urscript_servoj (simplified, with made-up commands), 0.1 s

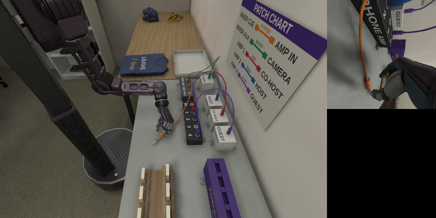R joints 2 -3 43 89 -59 -81 27, 194 -459 42, -70 -12 -71, 17 -99 0, 20, tips 13 16 105, 13 61 106, 5 37 63, -9 34 55, -18 33 50. Torso joints 813. Base. Camera -52 -793 630, 43 54 -72, 75 -66 -4
servoj([0.0325, -0.0501, 0.7557, 1.5446, -1.0309, -1.4077, 0.4763])
rq_move(191)
set_thumb([0.013, 0.016, 0.105])
set_index([0.013, 0.061, 0.106])
set_middle([0.005, 0.037, 0.063])
set_ring([-0.009, 0.034, 0.055])
set_little([-0.018, 0.033, 0.050])
set_torso([0.813])
set_base([0.000, 0.000, 0.0000])

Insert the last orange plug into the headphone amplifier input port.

servoj([0.0605, -0.0285, 0.7797, 1.4301, -1.0467, -1.3979, 0.5679])
rq_move(214)
set_thumb([0.013, 0.021, 0.105])
set_index([0.013, 0.055, 0.106])
set_middle([0.005, 0.037, 0.062])
set_base([0.000, 0.000, 0.0001])
